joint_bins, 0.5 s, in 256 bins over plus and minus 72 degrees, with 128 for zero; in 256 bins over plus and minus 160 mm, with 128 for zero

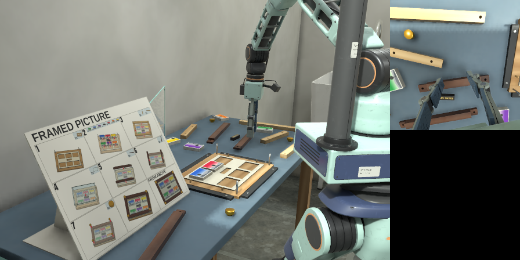R joints -25 48 -13 92 15 42 118, 551 153 60, 0 1 -100, -92 38 1, 63. Torso joints 385. Base. Camera -937 575 516, 95 -13 -29, -13 -99 2

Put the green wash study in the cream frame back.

128 128 128 128 128 128 128 116 128 218 72 128
